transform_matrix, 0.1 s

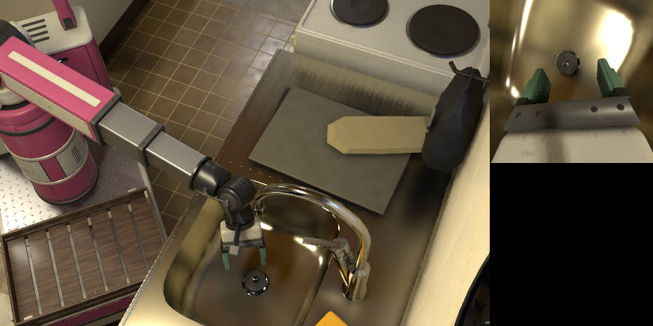R 654 438 725, 52 -12 -85, -23 -97 0, 77. Camera 1270 302 2163, -52 14 -85, 34 94 -6
matrix: 0.823 -0.234 0.517 0.654 -0.199 -0.972 -0.122 0.438 0.531 -0.003 -0.847 0.725; gripper: 0.077

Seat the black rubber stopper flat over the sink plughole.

matrix: 0.744 -0.232 0.626 0.633 -0.182 -0.973 -0.145 0.424 0.643 -0.006 -0.766 0.773; gripper: 0.083
